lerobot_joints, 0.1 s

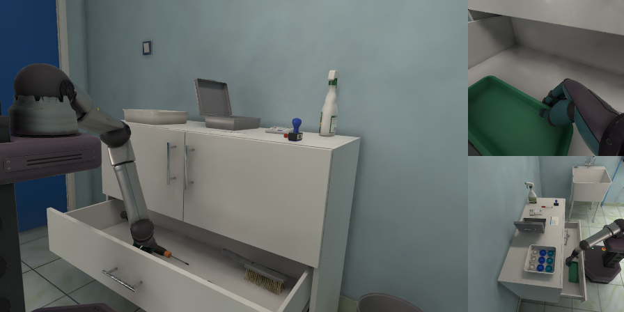R joints -28 112 -20 78 -24 -63 66, 435 162 342, -13 53 -84, 98 18 -4, 0, tips 16 39 124, 20 52 126, 4 49 124, -12 46 121, -27 49 109. Torso joints 556. Camera -266 -731 958, 83 52 -18, 54 -84 5
{"j1.pos": -27.8, "j2.pos": 112.4, "j3.pos": -20.3, "j4.pos": 78.2, "j5.pos": -23.8, "j6.pos": -62.9, "j7.pos": 66.3, "grip.pos": 0, "thumb_x.pos": 15.6, "thumb_y.pos": 39.2, "thumb_z.pos": 123.9, "index_x.pos": 20.1, "index_y.pos": 52.3, "index_z.pos": 125.7, "middle_x.pos": 4.2, "middle_y.pos": 49.4, "middle_z.pos": 124.1, "ring_x.pos": -11.9, "ring_y.pos": 45.9, "ring_z.pos": 121.0, "little_x.pos": -27.2, "little_y.pos": 48.7, "little_z.pos": 109.5, "t1.pos": 556.0}

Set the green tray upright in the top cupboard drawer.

{"j1.pos": -27.8, "j2.pos": 112.1, "j3.pos": -20.3, "j4.pos": 78.8, "j5.pos": -23.9, "j6.pos": -63.2, "j7.pos": 66.4, "grip.pos": 0, "thumb_x.pos": 13.0, "thumb_y.pos": 67.3, "thumb_z.pos": 109.9, "index_x.pos": 19.3, "index_y.pos": 32.5, "index_z.pos": 115.9, "middle_x.pos": 4.9, "middle_y.pos": 42.9, "middle_z.pos": 121.0, "ring_x.pos": -11.7, "ring_y.pos": 43.1, "ring_z.pos": 119.6, "little_x.pos": -27.1, "little_y.pos": 48.7, "little_z.pos": 109.5, "t1.pos": 544.9}
